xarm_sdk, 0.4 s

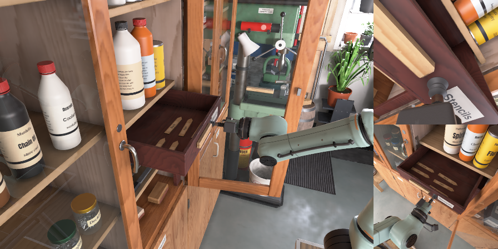R 718 -226 1402, 100 0 -6, 6 -39 92, 40. Camera 523 510 1856, 30 -80 -52, -94 -35 0
arm.set_servo_cartesian([717.8, -226.0, 1401.6, 93.8, -22.8, 88.7])
arm.set_gripper_position(850)

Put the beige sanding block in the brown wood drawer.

arm.set_servo_cartesian([718.1, -226.7, 1402.4, 94.1, -22.8, 88.5])
